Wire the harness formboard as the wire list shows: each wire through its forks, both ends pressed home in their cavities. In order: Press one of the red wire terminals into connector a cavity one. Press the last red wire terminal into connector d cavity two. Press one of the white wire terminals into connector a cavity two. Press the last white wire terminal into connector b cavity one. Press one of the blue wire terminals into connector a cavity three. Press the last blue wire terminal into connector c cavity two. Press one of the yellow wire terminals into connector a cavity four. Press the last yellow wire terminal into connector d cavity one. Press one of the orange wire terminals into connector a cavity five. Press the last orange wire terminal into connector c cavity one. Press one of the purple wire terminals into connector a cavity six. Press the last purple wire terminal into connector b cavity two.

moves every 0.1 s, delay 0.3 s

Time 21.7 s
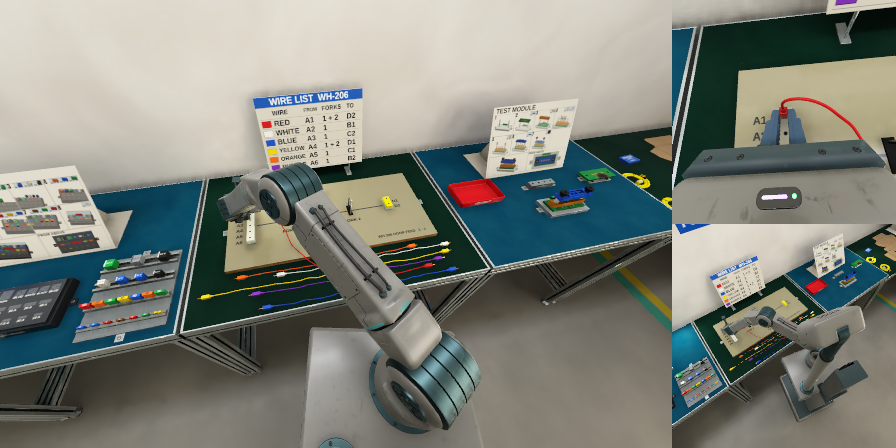C552 R414676408485574566598500521011e481580329

R500498500500500500510
R500498500500500500504
hold
hold
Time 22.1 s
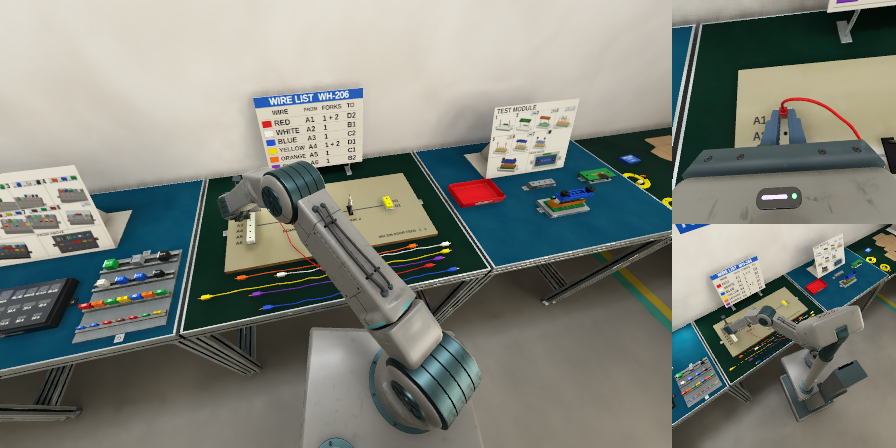C552 R414676407485574565598501522012e482579329

hold
hold
R502497497
R503492493500500499505
R504481487
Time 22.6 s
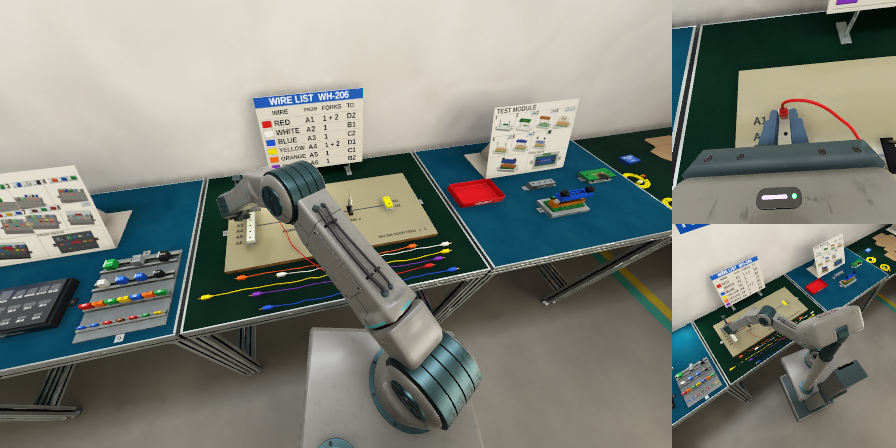C552 R414675408485574565598501522015e481579329

R504472483
R506463482500500499500e508467484
R509460482501499498500e510465482
R514464484503497496500
